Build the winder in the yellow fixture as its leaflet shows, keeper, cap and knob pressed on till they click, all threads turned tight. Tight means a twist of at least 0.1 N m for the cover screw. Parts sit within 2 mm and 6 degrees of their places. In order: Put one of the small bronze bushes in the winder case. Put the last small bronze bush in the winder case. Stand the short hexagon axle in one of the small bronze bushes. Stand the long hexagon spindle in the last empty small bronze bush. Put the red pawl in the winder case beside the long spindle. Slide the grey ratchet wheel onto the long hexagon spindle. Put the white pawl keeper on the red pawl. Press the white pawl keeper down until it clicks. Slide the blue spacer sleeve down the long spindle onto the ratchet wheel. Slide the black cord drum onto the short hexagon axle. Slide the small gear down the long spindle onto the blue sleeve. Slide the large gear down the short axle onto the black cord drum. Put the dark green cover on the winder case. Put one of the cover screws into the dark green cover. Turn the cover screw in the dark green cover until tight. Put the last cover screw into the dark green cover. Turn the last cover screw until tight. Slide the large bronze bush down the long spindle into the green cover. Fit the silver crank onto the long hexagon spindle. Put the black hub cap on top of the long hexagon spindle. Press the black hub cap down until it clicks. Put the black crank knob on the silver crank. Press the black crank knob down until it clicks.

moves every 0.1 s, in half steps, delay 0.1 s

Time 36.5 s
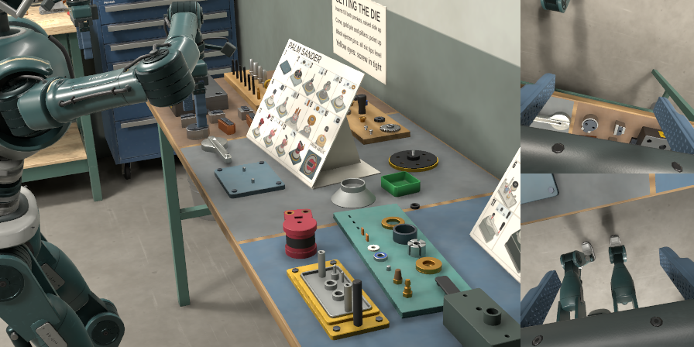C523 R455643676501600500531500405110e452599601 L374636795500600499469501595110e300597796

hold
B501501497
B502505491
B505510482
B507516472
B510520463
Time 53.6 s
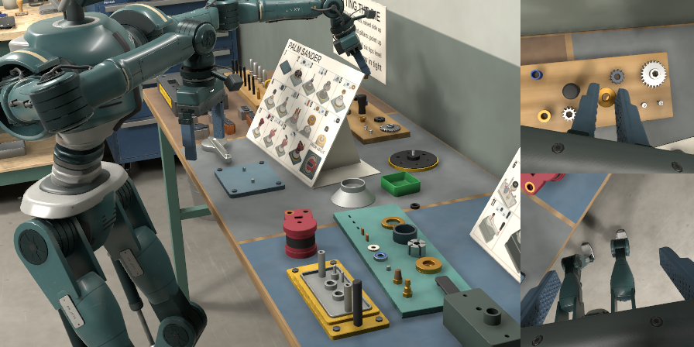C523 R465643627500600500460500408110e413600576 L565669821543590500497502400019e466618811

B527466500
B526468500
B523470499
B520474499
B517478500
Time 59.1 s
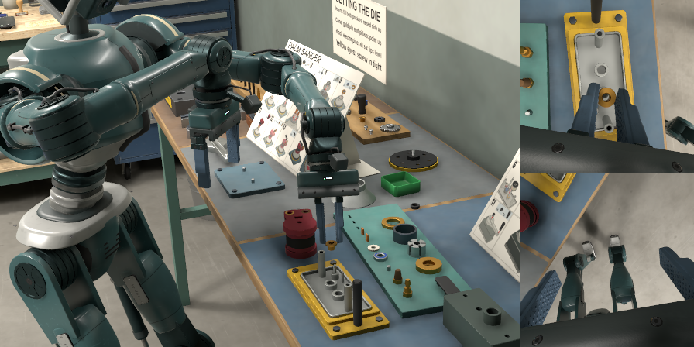C523 R473643596501600500460500408110e421600543 L520682591500590457400501502019e502626688

hold
L500500500500500500500
hold
L500502500
L499514503
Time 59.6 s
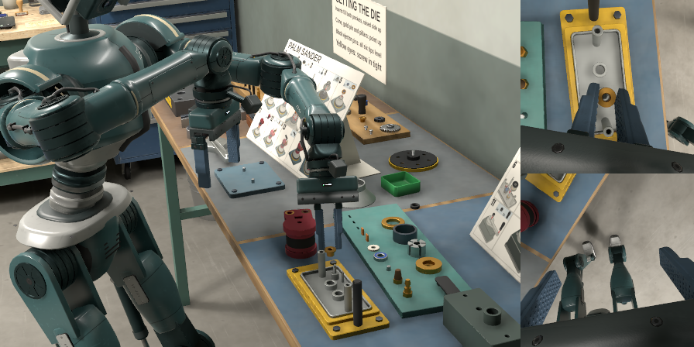C523 R473643597500600500460500408110e421600543 L520683591499590456400501503019e502627688

L498528504
L498534504
L499534503
L500536500
L500536500
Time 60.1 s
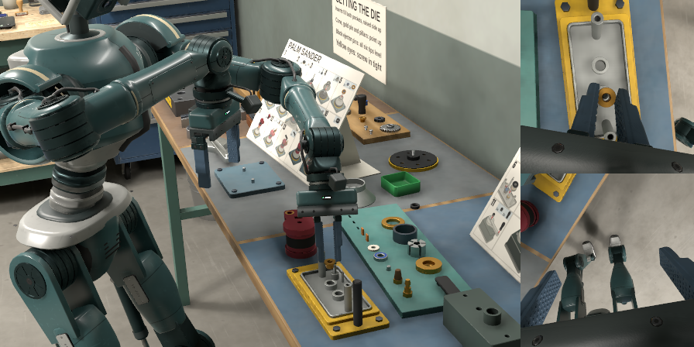C523 R473643597500600500460500408110e421600543 L519691592499590456400500503019e502630688

L500532500
L500526500
L500520500
L498518501
L500516500
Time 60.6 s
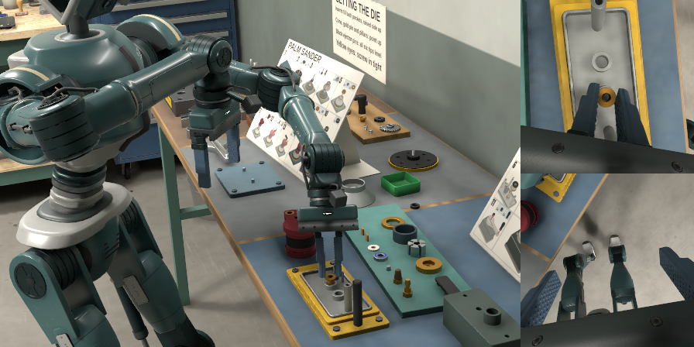C523 R473643597501600500460500408110e421600543 L519699592499590456400501503019e501635687

L500516500
L500510500
hold
hold
L500506500503500501511
hold
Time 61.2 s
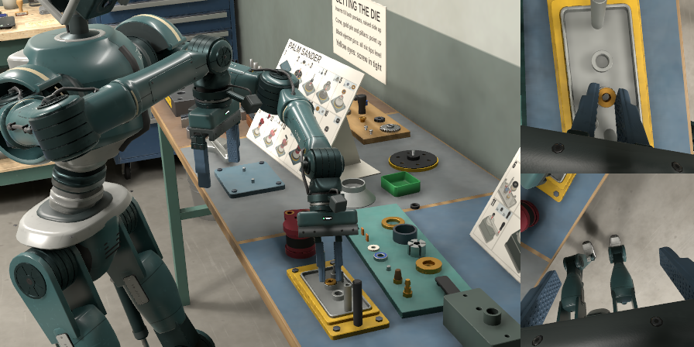C523 R473643597501600500460500408110e421600543 L519700592499590456400500503019e500636687

L498504501500500500500
L500498500
L501496502
L503478501500498500500
L505454504500496500500
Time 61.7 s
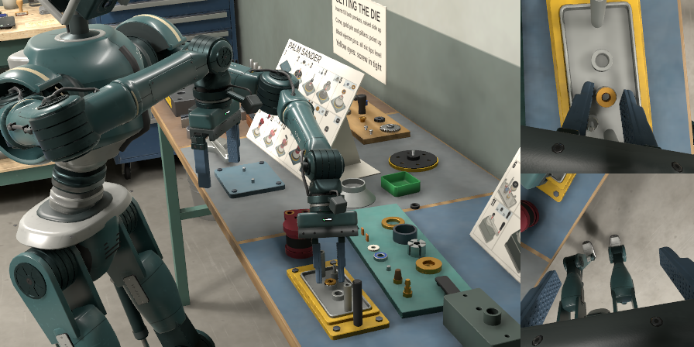C523 R473643597500600500460500408110e421600543 L519701592499590456400500503030e500636687

L515430514500492500500
L527418526500490500506
L542416541500488500500
L550426555500486500500
L555436563500486500500
